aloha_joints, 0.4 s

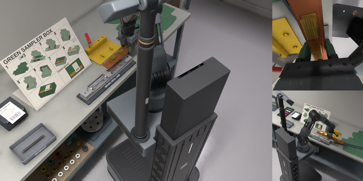R joints 15 19 122 0 39 -123, 422 -101 112, 0 0 -100, -95 -30 1, 44. Torso joints 490. Base. Camera -544 569 1168, 50 -38 -77, -59 -81 2
[0.270, 0.328, 2.128, -0.006, 0.688, -2.141, 0.47, 0.490, 0.000, 0.000, 0.000]

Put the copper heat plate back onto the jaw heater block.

[0.123, 0.249, 2.231, 0.000, 0.668, -1.989, 0.36, 0.490, 0.000, 0.000, 0.000]
